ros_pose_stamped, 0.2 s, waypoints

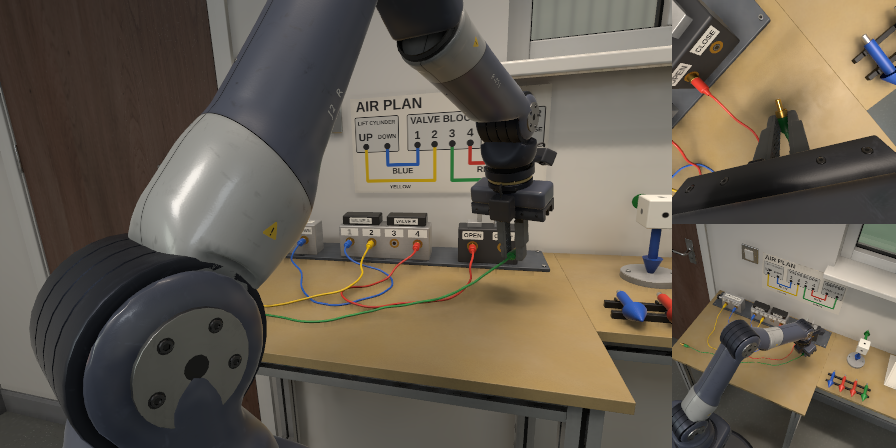R 575 -260 85, 22 -10 -97, -44 -90 0, 13. Camera -122 -190 318, 91 31 -25, 31 -95 -6
pose: {position: {x: 0.5753, y: -0.2599, z: 0.0846}, orientation: {x: 0.967, y: -0.224, z: 0.120, w: 0.026}}
gripper: {position: 0.0131}

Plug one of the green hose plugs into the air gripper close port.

pose: {position: {x: 0.6131, y: -0.2493, z: 0.0783}, orientation: {x: 0.987, y: -0.106, z: 0.122, w: 0.011}}
gripper: {position: 0.0002}
